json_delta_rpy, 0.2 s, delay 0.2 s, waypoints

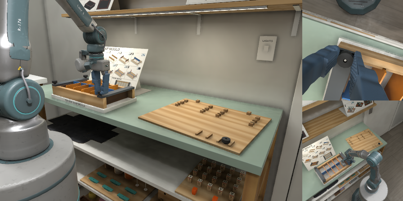R 406 -39 97, 0 0 -100, 23 97 0, 25. Base. Camera -398 -600 359, 89 34 -30, 35 -94 1

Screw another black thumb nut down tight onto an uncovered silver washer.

{"arm": {"position": {"x": 9.2, "y": -7.3, "z": -0.2}, "rotation": {"roll": 0.0, "pitch": -0.2, "yaw": -52.6}, "grip": 0.00}, "base": {"forward": -0.3, "left": 1.0, "turn_left": 0.0}}
